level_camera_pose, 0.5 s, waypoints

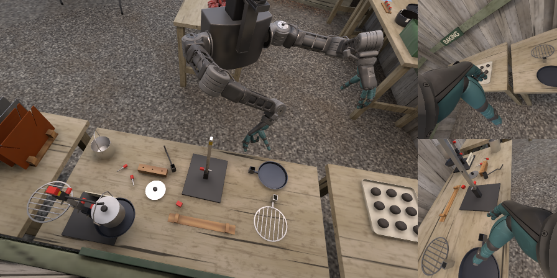R 303 912 531, 16 64 -75, -90 40 15, 96, tips 15 -12 123, 24 105 124, 6 106 126, -10 40 66. L 672 645 659, 0 100 0, -33 0 94, 96, tips 15 12 123, 21 -106 124, 4 -106 125, -13 -107 122. Base. Camera 1063, 6 84 54, 100 -7 0
R576728383516564425410540515096t500500500i500500500m500500500r500500500 L668661415500600500467500594096t500500500i500500500m500500500r500500500 B500500500

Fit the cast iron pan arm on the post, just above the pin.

R577739380517565426410540515074t500515502i500484501m500485500
